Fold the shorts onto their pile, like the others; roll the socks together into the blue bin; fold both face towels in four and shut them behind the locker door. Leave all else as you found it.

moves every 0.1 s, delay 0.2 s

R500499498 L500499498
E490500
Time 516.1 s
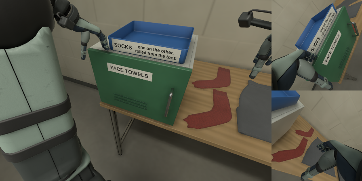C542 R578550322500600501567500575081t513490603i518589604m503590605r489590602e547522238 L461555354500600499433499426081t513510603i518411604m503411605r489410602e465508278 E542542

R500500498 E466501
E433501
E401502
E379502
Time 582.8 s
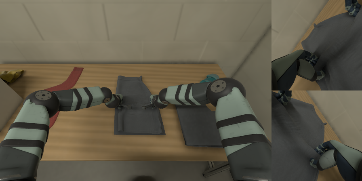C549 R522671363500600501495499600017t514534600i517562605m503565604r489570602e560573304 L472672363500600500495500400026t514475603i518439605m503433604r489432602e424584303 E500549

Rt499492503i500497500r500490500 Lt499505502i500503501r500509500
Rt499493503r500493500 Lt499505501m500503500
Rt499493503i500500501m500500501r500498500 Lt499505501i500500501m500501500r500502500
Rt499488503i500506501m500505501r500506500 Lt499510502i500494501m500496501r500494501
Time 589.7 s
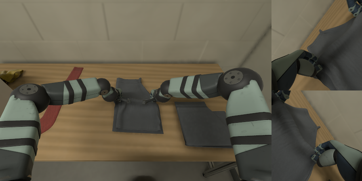C549 R522657362500600500495500600000t517537602i521551605m504550605r489547602e562562301 L471657361500600500495500400002t516464603i519448605m503451605r489454603e421575301 E500549

R500482499 L500481498
R500484499 L500483499
R500487499 L500486499
R501491499 L500489499t502469481
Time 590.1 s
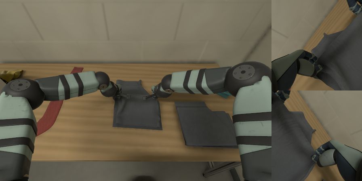C549 R522649362500600500494500600000t516538602i515551605m504549604r489545602e563556300 L471649362500600500495500400002t516464603i520448606m504451605r489455602e420570301 E500549

R501494499
Lm500511495
Lr500502500
hold
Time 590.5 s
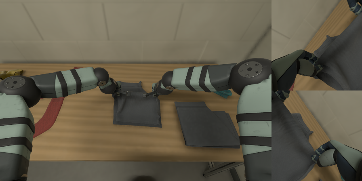C549 R522645362500600500494500600000t516538602i515551605m504549604r489545602e564553299 L471644362500600500495500400002t516464603i520448606m504451605r489455602e419568300 E500549

hold
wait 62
R500495499 L500494498
R500489499 L500489498e500498500
R500483498 L500483498e499496499
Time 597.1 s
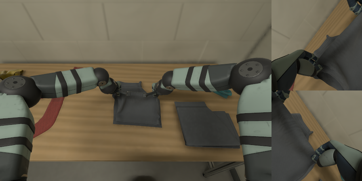C549 R522644362500600500494500600000t516538602i515551605m504549604r489545602e564553298 L471644362500600500495500400002t516464603i520448606m503451605r489455603e419567300 E500549

R500479498 L500479498
R500475498 L500475499
R500473499e503489495 L500473499
R500473499 L500472498
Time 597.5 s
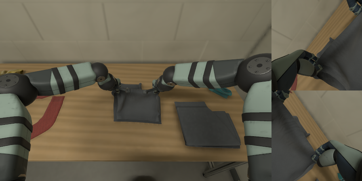C549 R522636362500600500494500600000t516538602i515551605m504549604r489545602e565548296 L471635362500600500495500400002t516464603i520448606m503451605r489455603e419563299 E500549

R500473499 L500473498
R500473499 L500473499
R500473499 L500473499
R500473499 L500473498501500500500
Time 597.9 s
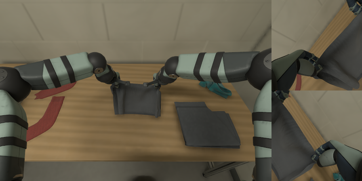C549 R522626362500600500494500600000t516538602i515551605m504549604r489545602e566544294 L471626361500600500495500400002t516464603i520448606m503451605r489456603e418559298 E500549

R500473499501501500500 L500473499e501491497
R500474500503501500500 L500473500503500500500
R500475501504500500500 L500474501504500500500
R500474503504500500500 L500474503504500500500
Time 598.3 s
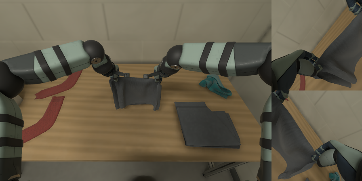C549 R522615362500600502495499600000t516538602i515551605m504549604r489545602e566538290 L471614362500600501495501400002t516464603i520448606m503451605r489456603e419553296 E500549

R501474505504500500500 L500474505504500500500
R501475507504500500500 L500474507504500500500
R501475509504500501500 L499474508504500500500
R500475510504500501500 L499474509505500499500
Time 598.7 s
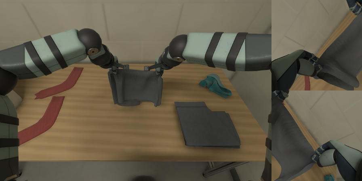C549 R522604364500600508495492600000t516538602i515551605m504549604r489545602e566533287 L471604364500600507495507400002t516464603i520448606m503451605r489456603e419548294 E500549

R500474510505500500500 L500475510505500499500
R500477509504500500500 L499477510504500500500
R501480509504500500500e497501502 L499480509503500500500e507498501
R501484508503500500500 L499483507503499500500i497525489
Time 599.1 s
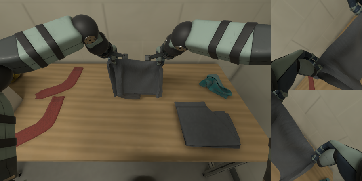C549 R522593369500599514495486599000t516538602i515551605m504549604r489545602e565530285 L471593369501599514495514401002t516464603i520448606m503451605r489456603e420544293 E500549

R501489505502500500500 L500488504
R500493501 L500493501502500500500m501512494
Li499525488
Lt503469480
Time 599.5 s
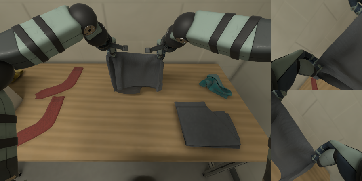C549 R523587373499598517495483598000t516538602i515551605m504549605r489545602e564530285 L471587373501599517495517402002t516464603i517448606m503452605r489456603e422542292 E500549

hold
hold
hold
B500499500
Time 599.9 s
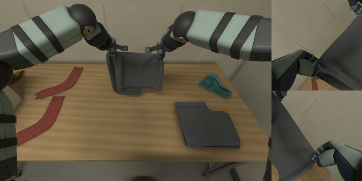C549 R523587373500598517495483598000t516538602i515551605m504549605r489545602e564530285 L471587373501598518495518402001t516464603i518448606m503452605r489456603e422542292 E500549

B499494500
B497486500
R503499498 B495477500
B492468500
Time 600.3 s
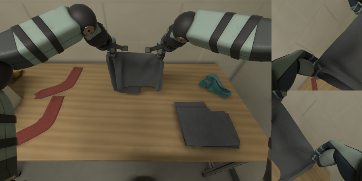C549 R523587373500598517495483598000t516538602i515551605m504549605r489545602e566530284 L471587373502598518495518402001t516464603i518448606m503452605r489456603e424542292 E500549

B490459501
B489452501
B488446501
B487441500
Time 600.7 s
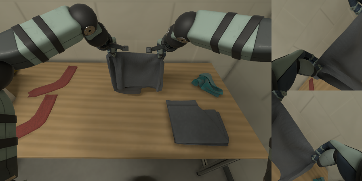C549 R523587373500598517495483598000t516538602i515551605m504549605r489545602e563530285 L471587372501598518495518402001t516464603i518448606m503452605r489456603e421542293 E500549

B486438500
B486436501
B486435501
B486436501
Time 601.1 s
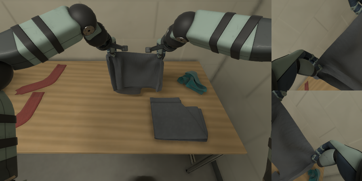C549 R523587373500598517495483598000t516538602i515551605m504549605r489545602e561530285 L471587373501598518495518402001t516464603i518448606m503452605r489456603e419542293 E500549

B486438500
B486441500
B487446501
B489452501
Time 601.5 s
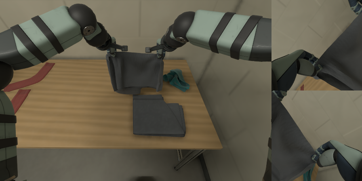C549 R522587373499598517495483598000t516538602i515551605m504549605r489545602e560530286 L471587373501598518495518402001t516464603i518448606m503452605r489456603e418542293 E500549

B491458500
B493466500
B494475500
B496484500
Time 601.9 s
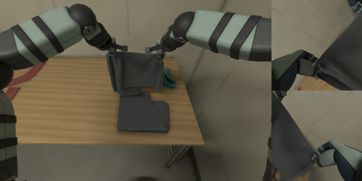C549 R522587373499598517495482598000t516538602i515551605m504549605r489545602e561530286 L470587373501598518495518402001t516464603i518448606m503452605r489456603e419542293 E500549

hold
hold
L497499499
hold
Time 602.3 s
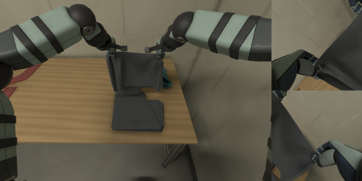C549 R522587373499598517495483598000t516538602i515551605m504549605r489545602e563530285 L470587373501598518495518402001t516464603i518448606m503452605r489456603e420542293 E500549

hold
hold
hold
hold
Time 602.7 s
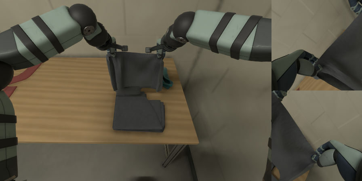C549 R523587373499598517495483598000t516538602i515551605m504549605r489545602e564530285 L471587373501598518495518402001t516464603i518448606m503452605r489456603e422542292 E500549

hold
hold
hold
hold
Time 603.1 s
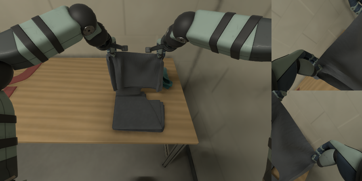C549 R523587373499598517495483598000t516538602i515551605m504549605r489545602e564530285 L471587373501598518495518402001t516464603i518448606m503452605r489456603e422542292 E500549

hold
hold
hold
hold
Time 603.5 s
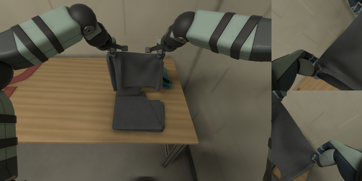C549 R523587373499598517495483598000t516538602i515551605m504549605r489545602e564530285 L471587373501598518495518402001t516464603i518448606m503452605r489456603e422542292 E500549

hold
hold
hold
hold
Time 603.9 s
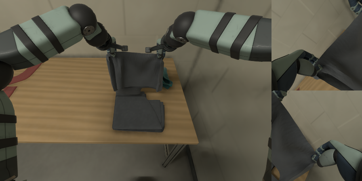C549 R523587373500598517495483598000t516538602i515551605m504549605r489545602e564530285 L471587373501598518495518402001t516464603i518448606m503452605r489456603e422542292 E500549

hold
hold
hold
hold
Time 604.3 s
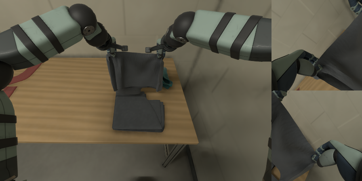C549 R523587373499598517495483598000t516538602i515551605m504549605r489545602e564530285 L471587373501598518495518402001t516464603i518448606m503452605r489456603e422542292 E500549

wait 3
R501499502501500500500 L500499502501500500500
R501499506502500500500 L500499506502500500500
R501500511503500500500 L501499511503500500500
R501500515503500500500 L501499515503500500500
R501500517504500500500 L500500518504500500500
R501500518505501501500 L500501519505500500500
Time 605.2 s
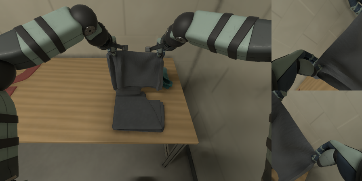C549 R523587376499598520495480598000t516538602i515551605m504549605r489545602e563531286 L471587376501598520495520402001t516464603i518448606m503452605r489456603e423543293 E500549

R501501518505501501500 L500501518505500500500
R501502517505500500500 L500501517505500500500
R501502516505500500500 L501501516505500499500
R501501516505500500500 L500502516505500499500
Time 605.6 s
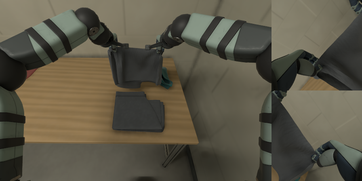C549 R523588385499597526496474597000t516538602i515551605m504549605r489545602e561534289 L471588385501597526495526404001t516464603i518448606m503452605r489456603e427545295 E500549

R501502515505500500500 L500502515505500500500
R501503514505500500500 L500503515505500500500
R500506514504500501500 L500506515504500500500
R500508515503500501500 L500508515503500500500
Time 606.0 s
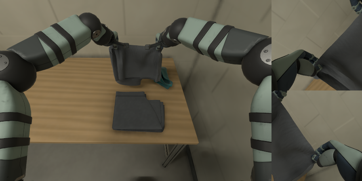C549 R523589392499595532495468595000t516538602i515551605m504549605r489545602e558538292 L471589393502595532495533406001t516464603i518448606m503452605r489456603e429548297 E500549

R501512515503500500500 L500511515503500499500
R500514514504500500500 L500514514504500500500
R500516512504500500500 L500516512504500500500
R501517509503500500500 L500516509504500499500
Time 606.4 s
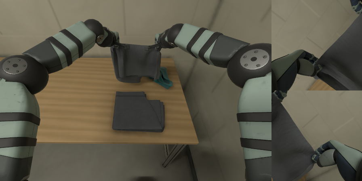C549 R524593400498593537496463593000t516538602i515552605m504549605r489545602e555544296 L471593400502593537495537407001t516464603i518448606m503452605r489456603e433552299 E500549

R500517505503500500500 L500517504
R500517500 L499517500502500500500
R500518495 L500517496e496514502
R500518492501500500500 L500518492501500500500
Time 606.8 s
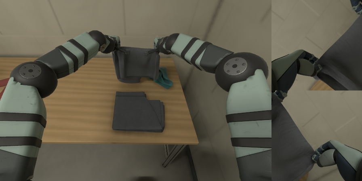C549 R524601405498591541495459591000t516538602i515552605m504549605r489545602e554551298 L471601405502591541495541409001t516464603i518448606m503452605r489456603e435558301 E500549

R501517490 L500517490
R501517488501500501500 L499517488501500500500
R500516487502500501500 L500516487
R500516485e509507501 L500516485502500499500
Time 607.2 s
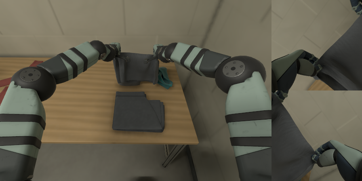C549 R524609403499591542495458591000t516538602i515552605m504549605r489545602e556553299 L472609403502591542495542410001t516464603i518448606m503452605r489456603e431562302 E500549

R500515484501500500500 L500516484
R500515483502500500500 L499515483501500500500
R500513482 L500513482501500500500
R500511481501500500500 L500512481502500500500
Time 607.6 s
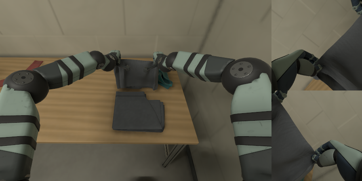C549 R523617398498590544496456590000t516539602i515552605m504549605r489545602e560554299 L471617398503590544495544411001t516464603i518448606m503452605r489456602e425564301 E500549

R501508481502500500500 L500510481502500500500
R500507481 L500507481
R500505481501500500500 L500504481502500500500e490504497
R501503480502500500500 L500503481
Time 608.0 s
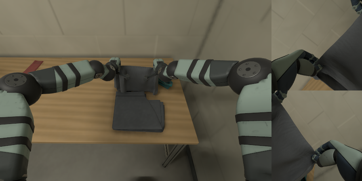C549 R523622390498589546496454588000t516539602i515552605m504549605r489545602e564553298 L471622391503589546495546412001t516464603i518448606m503452605r489456602e420565300 E500549

R500501479 L499502479501500500500
R500500479502500500500 L500501478502500500500
R500501478 L500501478
R500501478502500500500 L500501478502500500500
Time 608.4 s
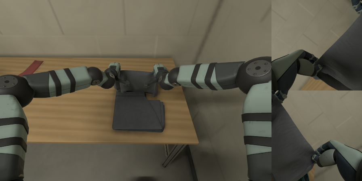C549 R523624382498587548496452587000t516539602i515552605m504549605r489545602e567551297 L471624383503588548495548413001t516463603i518448606m503452605r489456602e416565298 E500549

R500500478 L500500478
R500501477501500500500 L500501477502500499500
R500501477502500500500e507501499 L500501478e492504497
R500501478 L500501478501500500500e493505498
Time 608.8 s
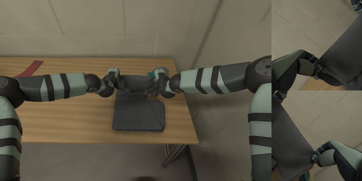C549 R523625373498586551496449586000t516539602i515552605m504549605r489545602e569549295 L471625374503586551495551414001t516463603i518448606m503452605r489456603e412565297 E500549

R500502479502500500500 L500502479502500500500
R500503480 L500503480
R500504480501500500500 L500504480
R500505480 L500506480501499500500
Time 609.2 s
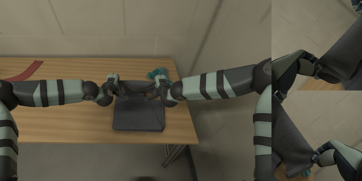C549 R523626365498585553496447585000t516539602i515552605m504549605r489545602e572550295 L471626365503585553495553415001t516463603i518448606m503452605r489456603e408566295 E500549

R500507480501501500500 L500508480
R500509480 L500509481501500500500
R500510481502500500500 L500510481
R500511481 L500510481502500500500
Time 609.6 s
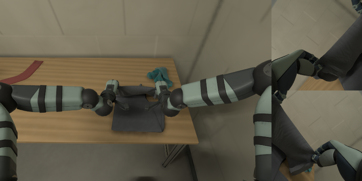C549 R523629357498584554496446584000t516539602i515552605m504549605r489545602e573552295 L471629357503584554496554416001t516463603i518448606m503452605r489456603e407568295 E500549

R500512481501500500500 L500512481
R500511481501500500500 L501512482
R500512481501500500500 L500513482501500500500
R500512482 L500512482
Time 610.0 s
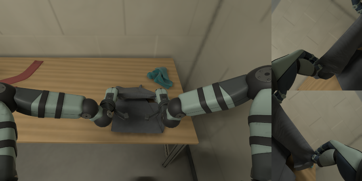C549 R523634349498583556496444583000t516539602i515552605m504549605r489545602e574558297 L471634350503583556495556417001t516463603i518448606m503452605r489456603e408568295 E500549

R499512482501500500500 L500511483502500500500
R499511482 L499512483
R499512482501500500500 L500512483
R500512483 L500512484
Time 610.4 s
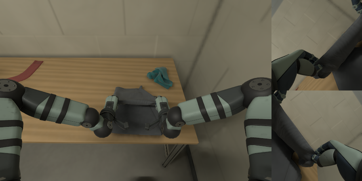C549 R523640342498582557496443582000t516539601i515552605m504549605r489545602e578569298 L471640342504582557495557418001t516463603i518448606m503452605r489456603e413567297 E500549

R499512484e496506502 L499513484
R499512484e495505503 L500513484
R499513484e494510503 L500514484
R500514484e494513502 L500514485
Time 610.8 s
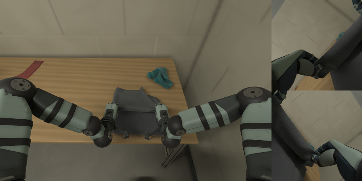C549 R523646335498582557496443582000t516539601i515552605m504549605r489545602e579577298 L471646335504582557495557418001t516463603i518448606m503452605r489456603e418570300 E500549

R500514485e493513502 L500514485
R500514485e493513502 L500514485
R499513486e493512502 L500513487
R499511488e494511502 L500512489
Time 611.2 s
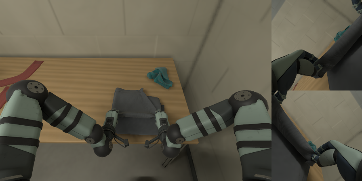C549 R523652329498582557496443582000t516539601i515552605m504549605r489545602e577582299 L471652330504582557495557418001t516463603i518448606m503452605r489456603e422573302 E500549

R500509491e495508500 L500510490
R500506493e495504501 L500506493
R500503495e497502501 L500503496
Re499500500
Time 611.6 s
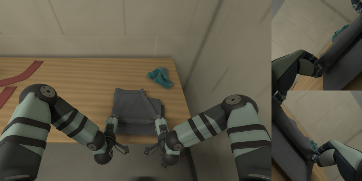C549 R523657325498582557496443582000t516539601i515552605m504549605r489545602e575587299 L471657325503582557495558418001t516463603i518448606m503452605r489456603e426578303 E500549

hold
R500499499
hold
R500501498 L500501498
R500504497 L500504497
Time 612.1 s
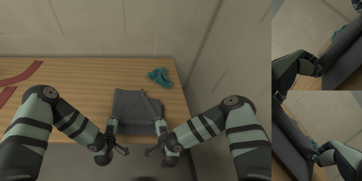C549 R523658324498582557496443582000t516539601i515552605m504549605r489545602e574587299 L471658324504582557495557418001t516463603i518448606m503452605r489456603e426579303 E500549

R500506496 L500506496
R500505496t501525485i502480491 L499506496t502470481
R500503497t500518491i502484494m500493497 Lt500477488i499521492m500509496r500500499
Rt500516492i502485494 Lt498493497i500511496m500503498r500497500
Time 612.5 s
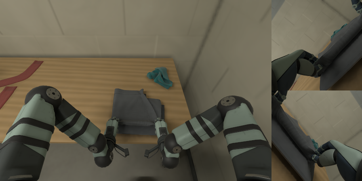C549 R523660323498582557496443582000t516539602i515552605m504549605r489545602e573588299 L471660324503582557495557418001t516463603i518448606m503452605r489456603e428580303 E500549

Rt499510495i503488496m500496498r500501500 Lt496508502i500502499m500498500r500493500
Rt497498500i502495498m500499499r500504500 Lt496509502i499501499m501497500r500493500
Rt496490502i502499500m500502500r500506500 Lt496508501i499499499m501497500
Rt496490502i501500500 Lt497506500r500498500
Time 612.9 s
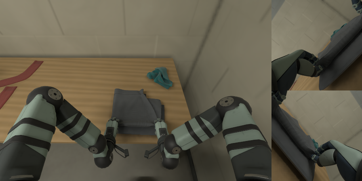C549 R523661323498582557496443582000t517538602i516552605m504549605r489546602e572589300 L471661323503582557495557418006t515468604i518449606m503450605r489451603e428581303 E500549

Rt496491502m500502501 Lt498503500
Rt498494501i500502500m500502500r500503500 Lt500501500i500499501m500499500r500499500
Ri500503500m500503500r500504500 Lt501501500i500497501m499498500r500497500
Rt500498500
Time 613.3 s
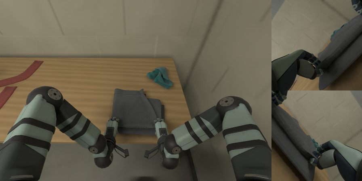C549 R523661323498582557496443582012t513527604i518551605m504551605r489551602e572589300 L471661323503582557495557418015t512475605i518448605m504448605r489448602e428581303 E500549

hold
Ri500501500m500502500 Lm500499500
Rt500497500i500503500m500504500r500503500 Lt500503500i500497500m500497500r500497500
L501499498
Lt500502500
